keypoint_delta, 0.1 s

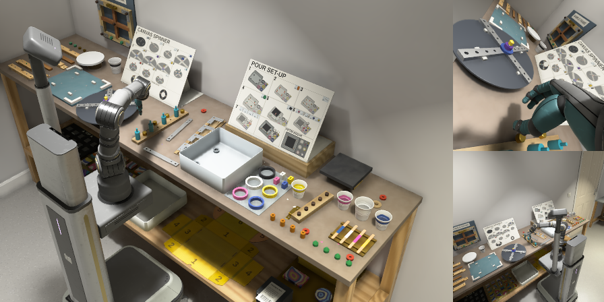R -397 1293 1988, -1 100 1, -23 -1 97, 33, tips 13 17 105, 20 62 105, 5 62 105. Base. Camera 2248, 0 61 79, 100 1 0

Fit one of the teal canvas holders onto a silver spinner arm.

R536506473506500500498501497t500500500i500500500m500500500 B500500500
